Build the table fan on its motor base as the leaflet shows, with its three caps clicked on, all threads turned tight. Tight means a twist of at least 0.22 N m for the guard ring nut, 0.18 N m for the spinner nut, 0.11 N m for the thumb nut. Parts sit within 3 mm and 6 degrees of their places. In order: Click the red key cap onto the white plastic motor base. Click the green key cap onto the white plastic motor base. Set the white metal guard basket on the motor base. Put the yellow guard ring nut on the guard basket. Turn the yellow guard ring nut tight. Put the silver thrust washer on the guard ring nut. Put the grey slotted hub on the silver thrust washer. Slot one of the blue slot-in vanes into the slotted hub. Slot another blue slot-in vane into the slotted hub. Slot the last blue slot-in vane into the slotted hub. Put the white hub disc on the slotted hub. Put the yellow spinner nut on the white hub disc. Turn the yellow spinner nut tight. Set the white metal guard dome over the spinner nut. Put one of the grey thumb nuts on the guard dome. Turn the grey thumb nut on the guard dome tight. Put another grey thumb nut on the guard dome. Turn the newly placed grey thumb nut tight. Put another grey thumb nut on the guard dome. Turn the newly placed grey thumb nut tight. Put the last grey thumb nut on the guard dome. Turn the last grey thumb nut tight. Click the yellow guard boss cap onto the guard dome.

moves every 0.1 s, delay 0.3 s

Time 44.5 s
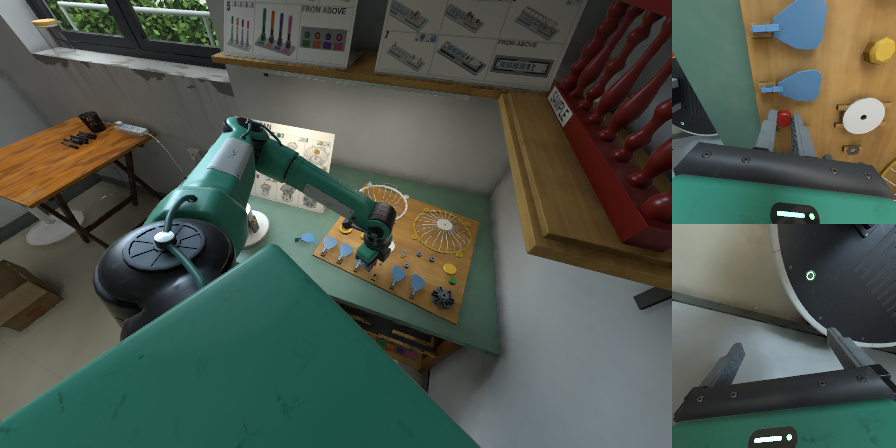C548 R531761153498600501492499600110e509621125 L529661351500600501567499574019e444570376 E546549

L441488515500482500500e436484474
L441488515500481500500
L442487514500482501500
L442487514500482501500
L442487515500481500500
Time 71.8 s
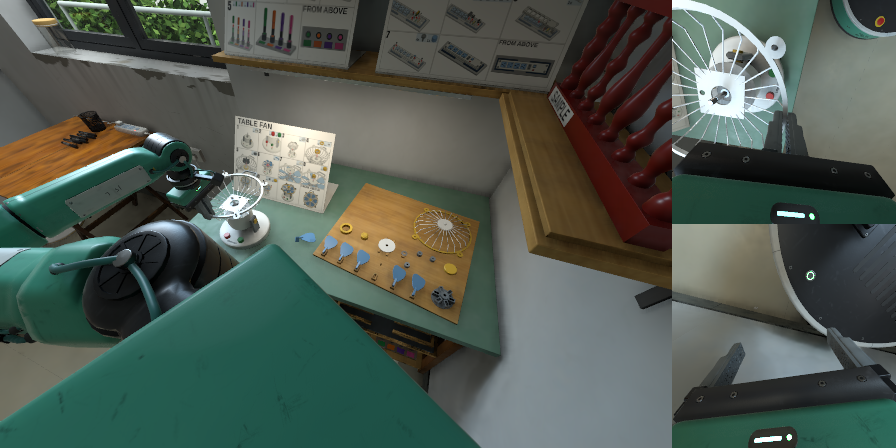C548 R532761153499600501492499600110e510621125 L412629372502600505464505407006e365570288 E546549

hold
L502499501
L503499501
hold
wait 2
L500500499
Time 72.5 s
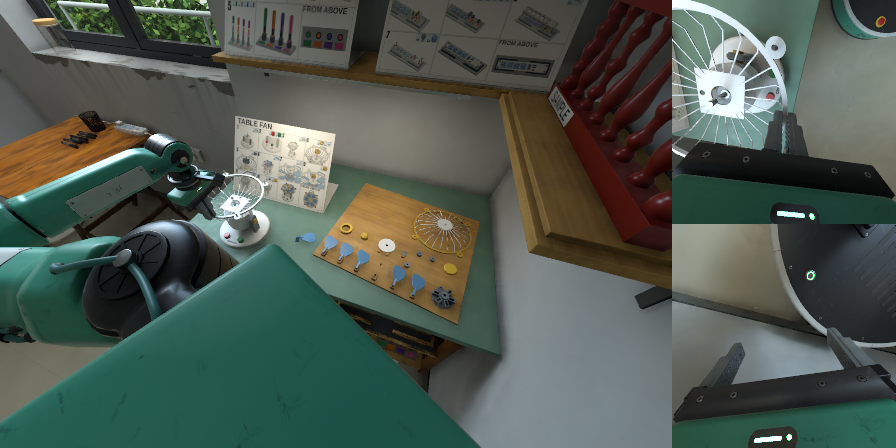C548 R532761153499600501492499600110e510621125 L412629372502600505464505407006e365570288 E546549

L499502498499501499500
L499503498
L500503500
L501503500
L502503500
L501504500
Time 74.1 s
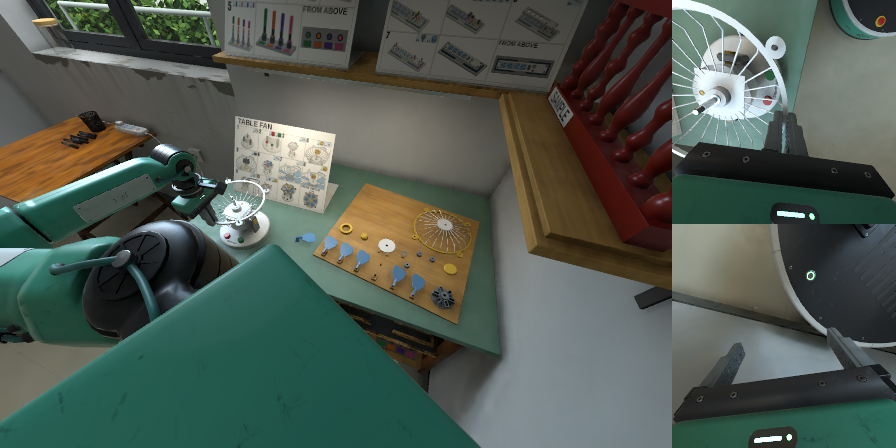C548 R532761153499600501492499600110e510621125 L411635371502600504463504407006e365571288 E546549

L501500500500500501514
hold
L502499500500500500500
L502499500
L501495500
L501488500
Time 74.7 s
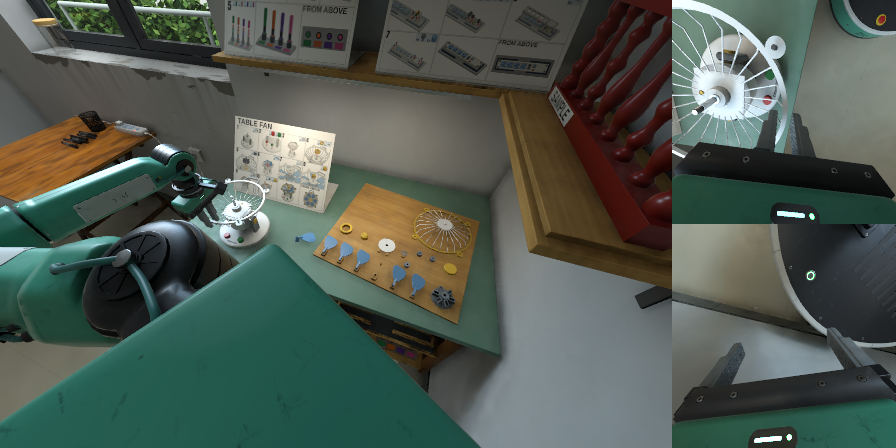C548 R532761153499600501492499600110e510621125 L411635371502600504463504407020e365571288 E546549

L505479500500498500500e500499501
L511470502500494500500e500499505
L524473505499484500507e502498519
L541486509499470499500e505500533
L554496513499460499510e508502544
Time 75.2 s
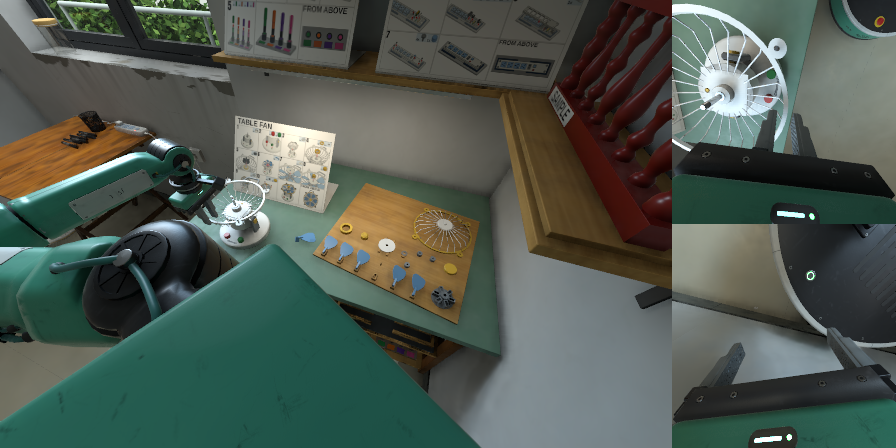C548 R532761153499600501492499600110e510621125 L412629371502600504466504406020e365570289 E546549

L559501513498456499500e513502552
L560502513498455499506e516496555
L560502512499455499500e520494555
L559505512499455499505e524492555
L557509512499455499500
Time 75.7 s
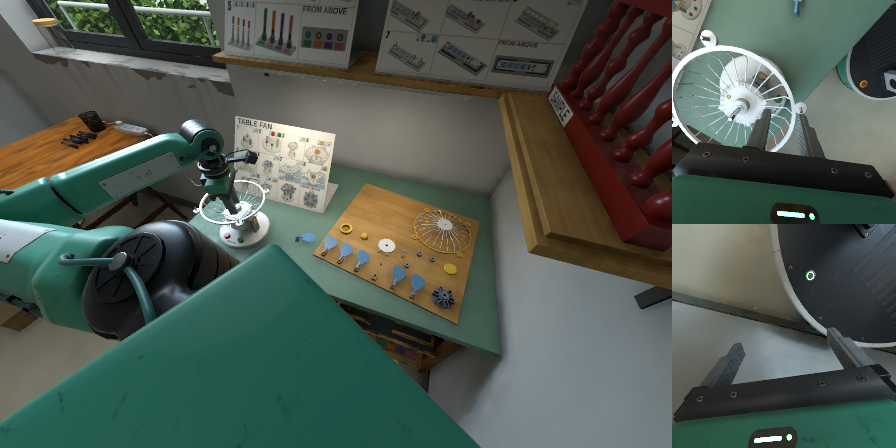C548 R531761153499600501492499600110e510621125 L437624377502600502528502404039e371570313 E546549

L556515512499456500503
L555521512499458500500
L554526511500460499503
L552528511500461499500
L551530511500461500503
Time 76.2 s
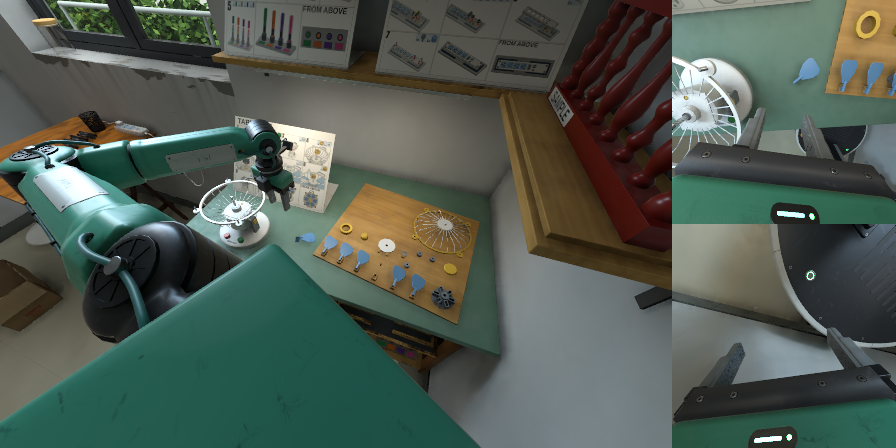C548 R531761153499600501492499600110e510621125 L467630383500600501590500456048e388561344 E546549

L550531511500461500500
L550531510500462500500
L549530510500462499500
L543528509500467499504
L533525507500473499500
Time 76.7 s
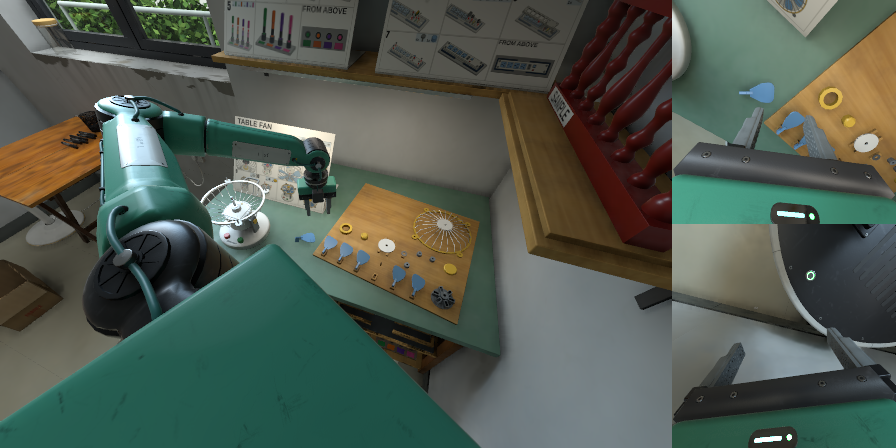C548 R531761153499600501492499600110e509621124 L495646389499600500596501527054e416555367 E546549

L521521504501482499500
L510517502
L503511500
L500505499500500500500
hold
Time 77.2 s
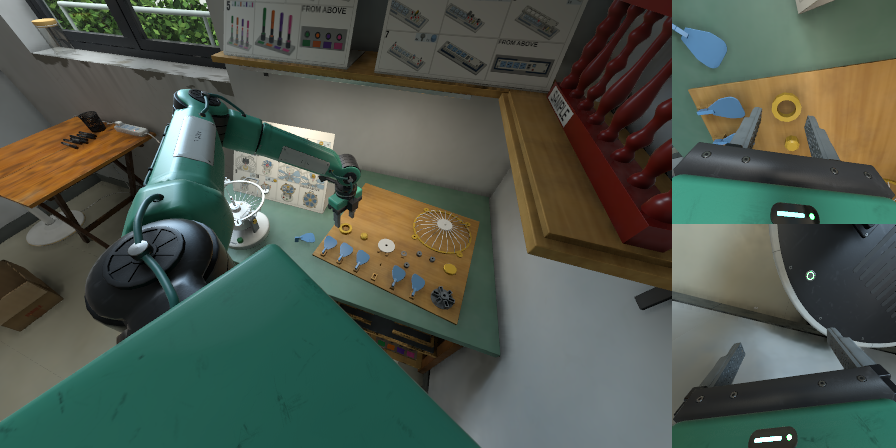C548 R531761153499600501492499600110e509621124 L513660393500600500573500569058e434559374 E546549

hold
L500498499
hold
hold
L499498498
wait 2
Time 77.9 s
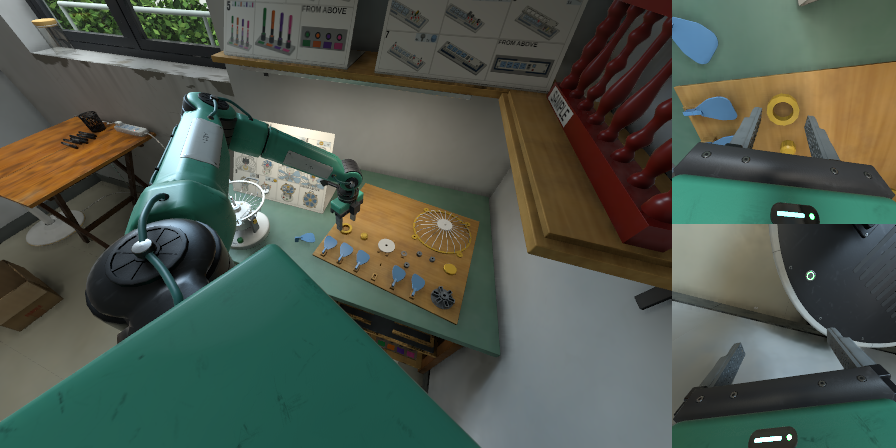C548 R531761153499600501492499600110e509621124 L513663393500600500573500569058e435559375 E546549

hold
L500506499500499500500
L500513499500498500500
L500515498501498500500
L500512499
L499507499
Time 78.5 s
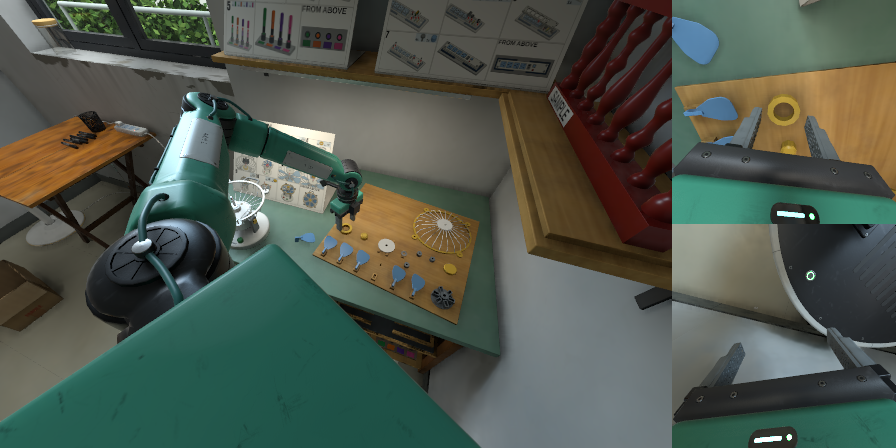C548 R531761153499600501492499600110e509621125 L513664393500600500572500569058e436561375 E546549

L500501499500500500500
hold
L500498499500500500460
L500499499500500500460
L500499499500500500460
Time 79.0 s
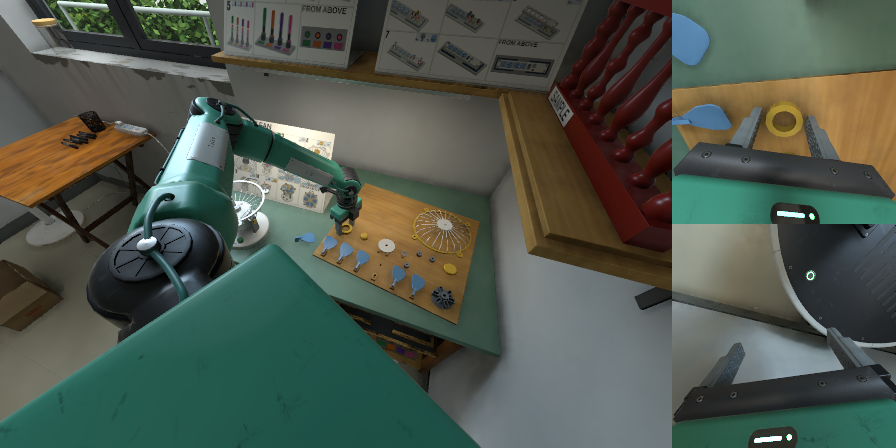C548 R531761153499600501492499600110e509621124 L513669393500600500571500571058e437562375 E546549

L500499499500500500490
L500499499500500500490
L500499499500500500490
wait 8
L500492499
L499482499
L492471498500497500500e484487496
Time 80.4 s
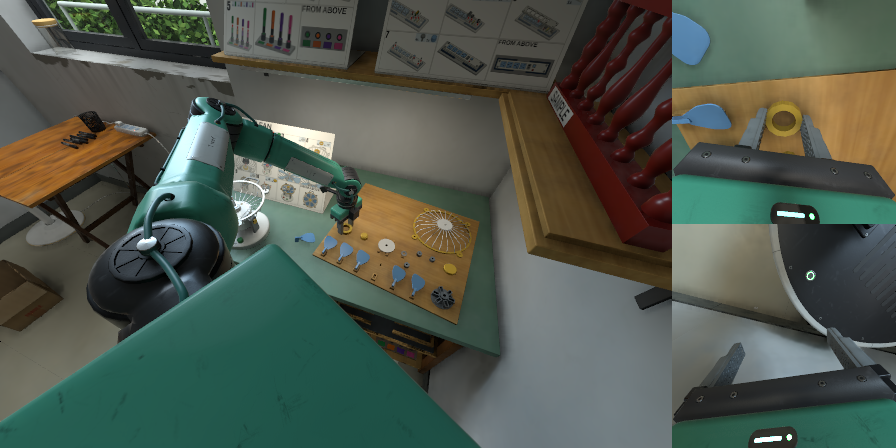C548 R531761153499600501492499600110e509621124 L513669393500600500571500570044e437562375 E546549

L483464498500493500500
L469462499500486500500
L456464499500481500500
L450465499500478500500
L449465499500478501500
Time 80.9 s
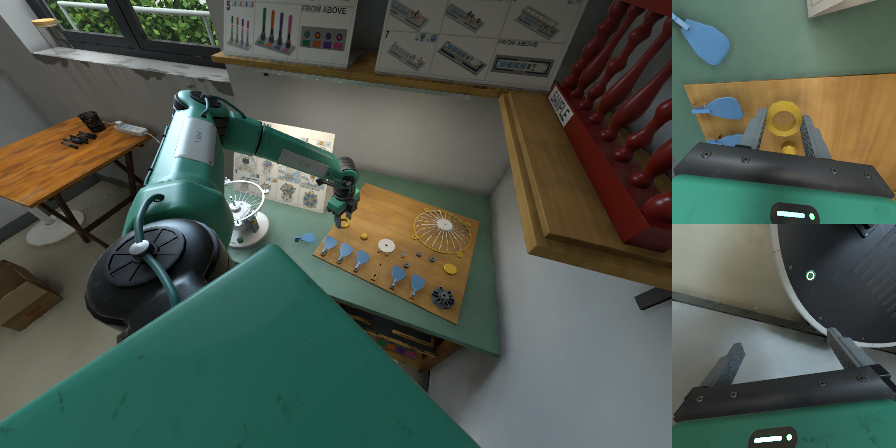C548 R531761153499600501492499600110e509621124 L508656393500600500565500576044e425557371 E546549

L449465499500478501500
L450465499500478501500
L450465499499475501500
L449467500499474500500
L447473500500478500500e466515460
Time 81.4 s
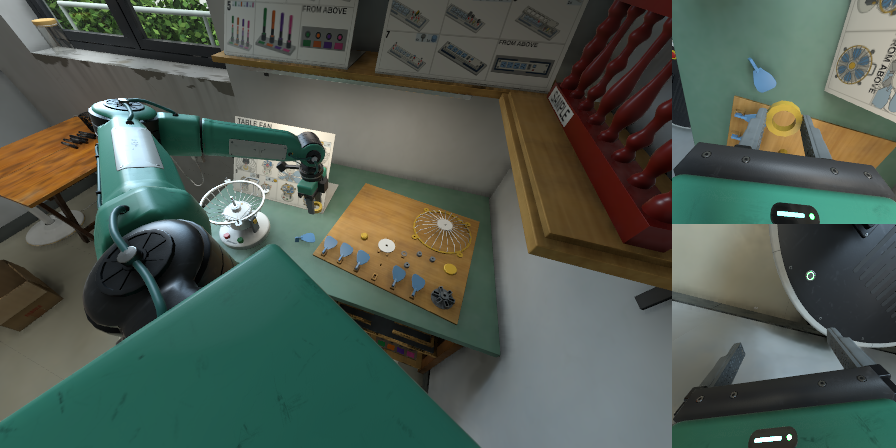C548 R531761153499600501492499600110e509621124 L481638393500600501530499595044e397557353 E546549

L444480499500481501500e470517460
L442487499500478501500e474517460
L441491500500473501500
L441494500500472501500
L443495500499474501500e485508468
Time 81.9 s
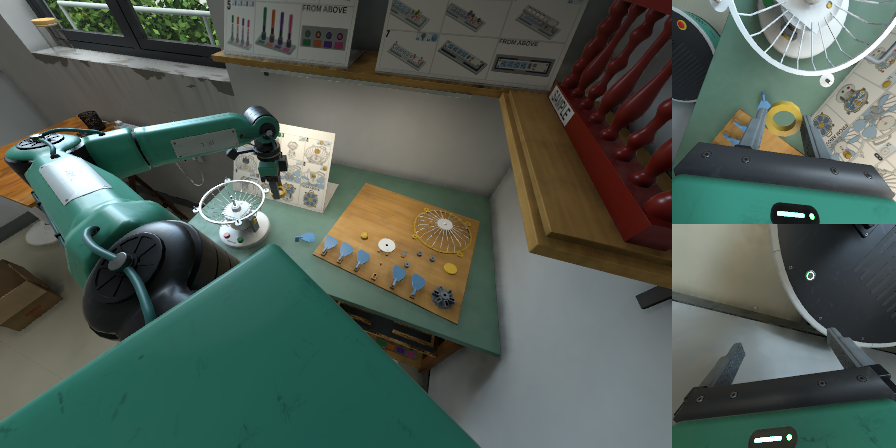C548 R531761153499600501492499600110e509621124 L452623393500600500488500599044e379565332 E546549

L454499500500479500500e489510473
L466505500500484500500
L482511500500491501500
L493513500
L499508500
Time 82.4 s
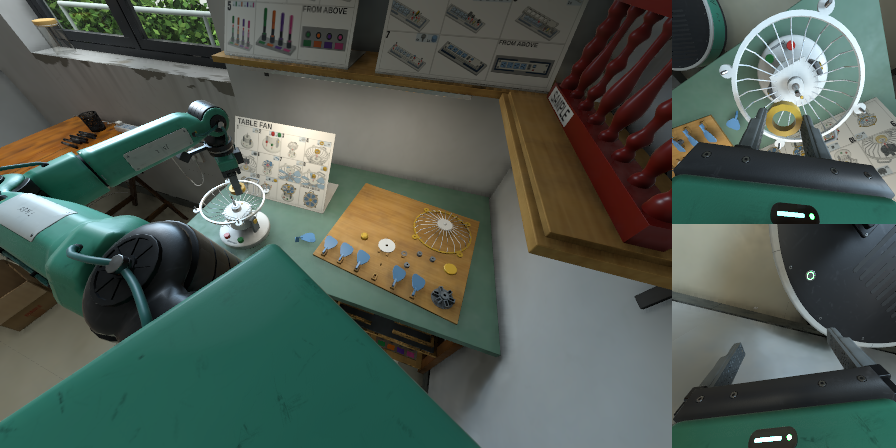C548 R532761153499600501492499600110e510621125 L424622394501600500445500584044e372570316 E546549

L501502500
hold
hold
hold
hold
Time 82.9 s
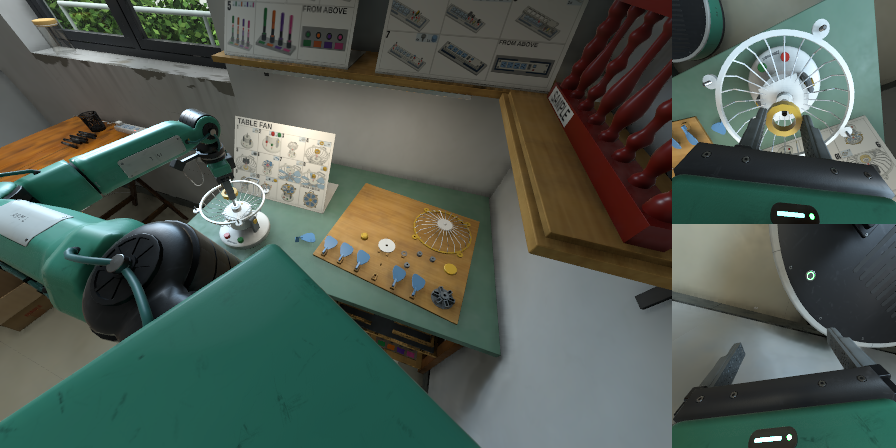C548 R532761153499600501492499600110e510621125 L420626394500600500441500581044e371570315 E546549

L502499500
hold
L502499500
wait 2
L500505500
L499512500
L499518500e501503501
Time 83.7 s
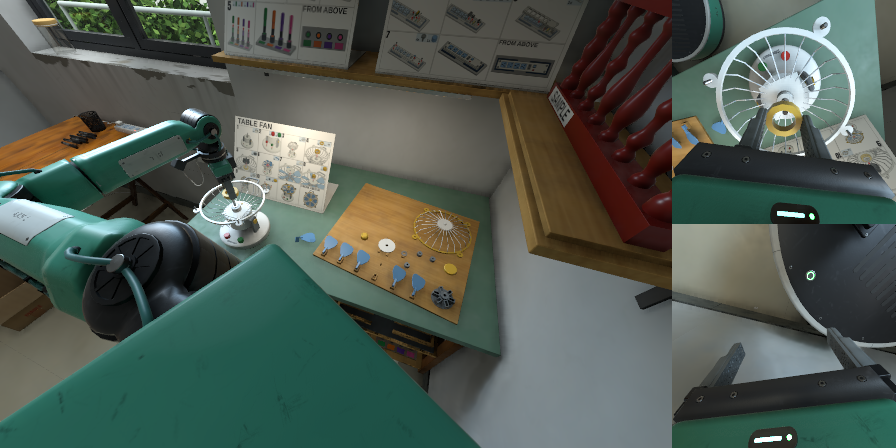C548 R532761153499600501492499600110e510621125 L421626394500600500441500581044e371569315 E546549

L500521500e501504501
L501518500
L501514499
L501507499
hold
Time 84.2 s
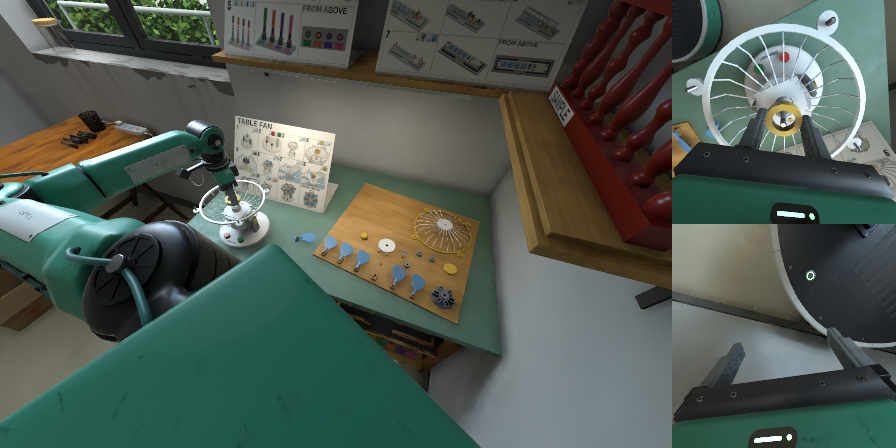C548 R532761153499600501492499600110e510621124 L420635394500600500441500581044e372570315 E546549

L501499500
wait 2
L501501499
L501503499
L501504499
L500504500
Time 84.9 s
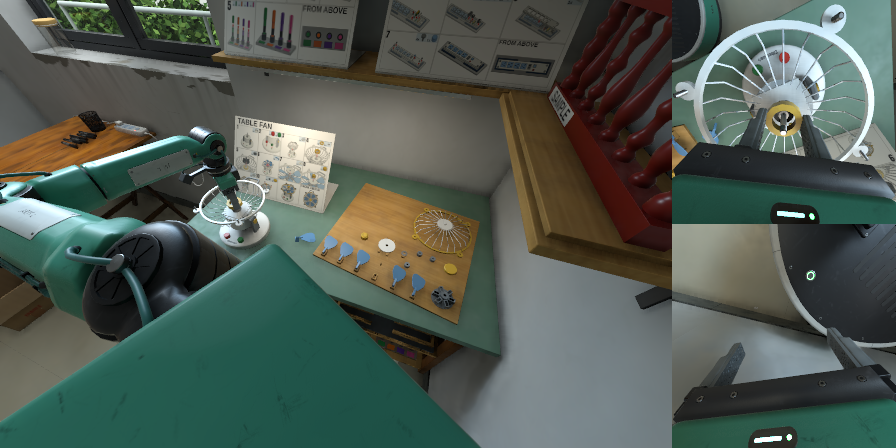C548 R532761153499600501492499600110e510621124 L420638394500600500441500581044e372570316 E546549

L500504500
L501504500
L501504500
L501503500
L501499500
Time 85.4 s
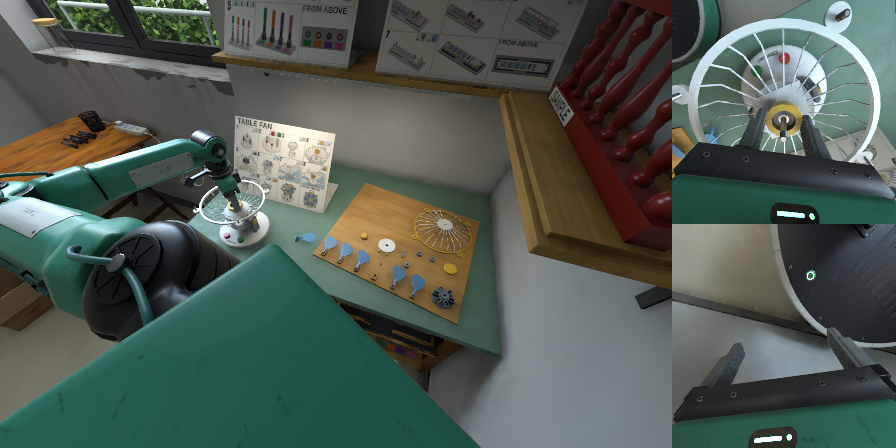C548 R532761153499600501492499600110e510621125 L420640394500600500441500581044e372570316 E546549

hold
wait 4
L501499500500524500500
L500499500500549500500e500494502
L500499500500559500500e500497501
L501499500500559500500
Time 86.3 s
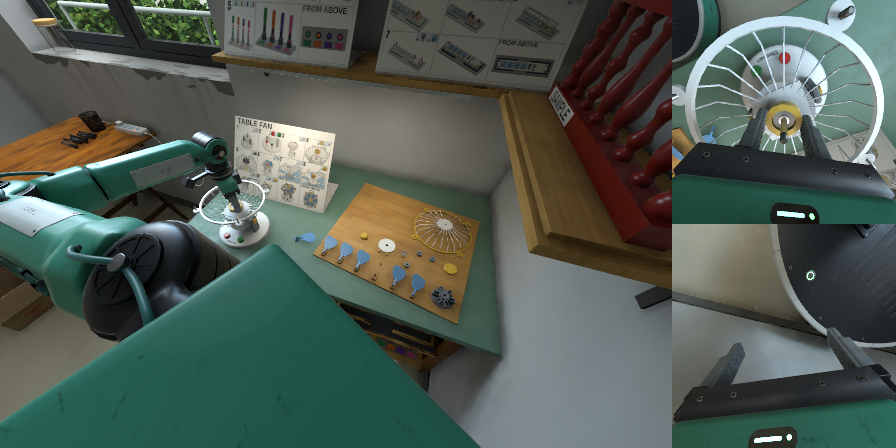C548 R532761153499600501492499600110e510621125 L420641394500600500445500583044e372569316 E546549

L501499500500559500500e500496501
L501499500500560500500
L501499500500559500500e500497501
L501499500500559500500
L501499500500559499500e500496501
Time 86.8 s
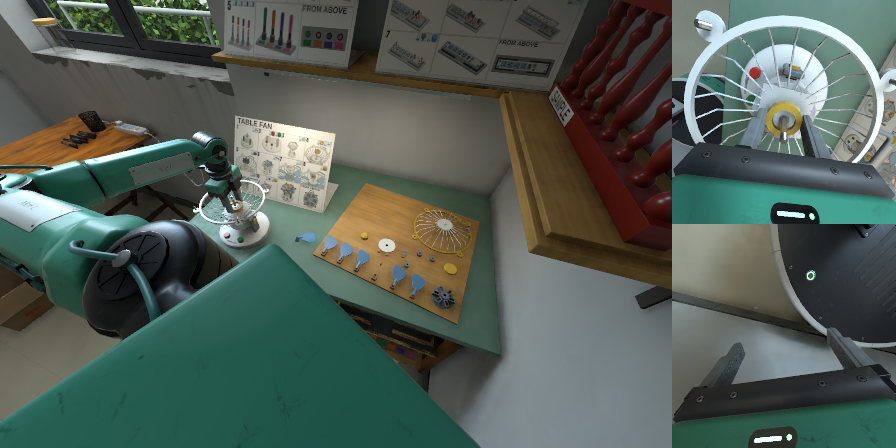C548 R532761153499600501492499600110e510621125 L420641394500600500549500587044e372566317 E546549

L501499500500559500500e500497501
L501499500500559500500e500497501
L501499500500559499500e500499500
L501499500500559500500
L501499500500560500500e500496501
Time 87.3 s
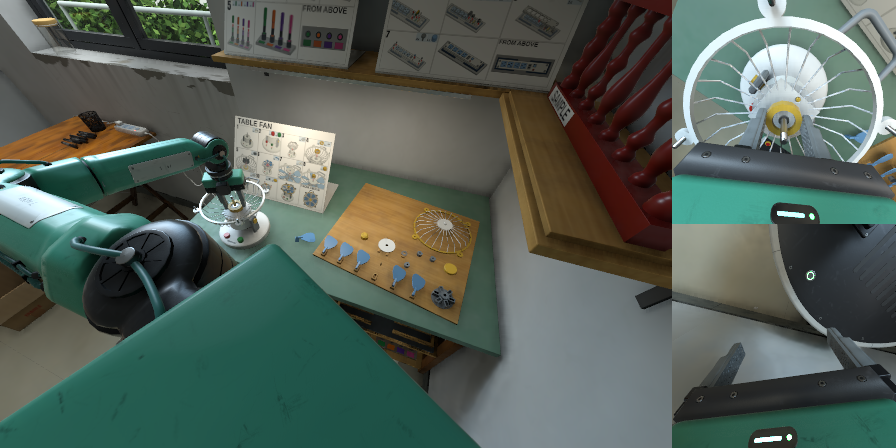C548 R531761153499600501492499600110e509621124 L420641395500600500600500495044e372564318 E546549

L501499499500560500500
L501499499499560500500e500497501
L501499499499559500500e501499502
L501499499499559500500
L501499499499559500500e500496501
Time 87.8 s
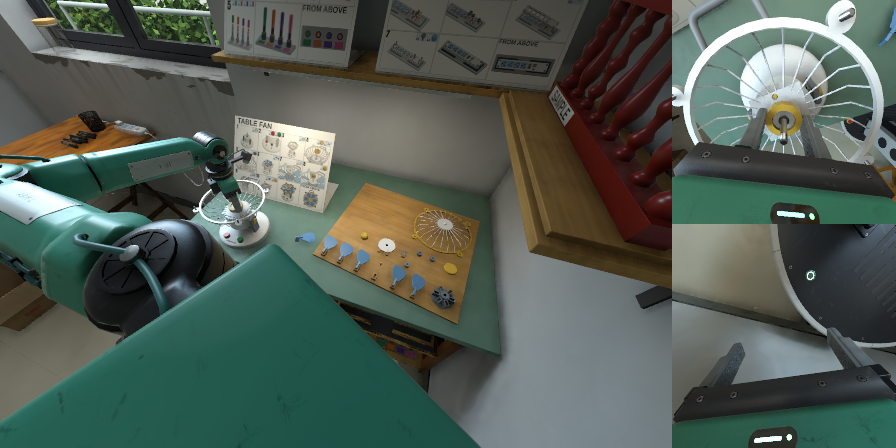C548 R531760153499600501492499600110e509621124 L420641394500600500540500409044e372562318 E546549

L501499499499560500500e500501500
L501499499499560500500
L500499499499560500500e500496501
L500499499499560500500
L500499500499559500500e501498502
